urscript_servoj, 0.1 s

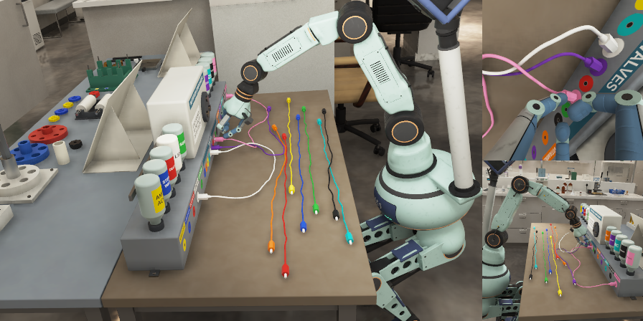R joints 28 7 102 18 31 -19, 531 -239 62, 44 -16 -88, 83 -30 47, 7, tips 0 0 147, 14 8 110, -16 9 109. Torso joints 12. Base. Camera 819 1266 767, -19 -86 -47, -96 26 -9
servoj([0.4892, 0.1244, 1.7837, 0.3166, 0.5461, -0.3347])
rq_move(242)
set_thumb([0.000, 0.000, 0.147])
set_index([0.014, 0.008, 0.110])
set_middle([-0.016, 0.009, 0.109])
set_torso([0.012])
set_base([0.000, 0.000, 0.0000])

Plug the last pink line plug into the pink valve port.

servoj([0.4898, 0.1304, 1.7758, 0.3169, 0.5467, -0.3347])
rq_move(237)
set_thumb([0.000, 0.001, 0.147])
set_index([0.017, 0.009, 0.108])
set_middle([-0.017, 0.009, 0.108])
set_base([0.000, 0.000, 0.0003])
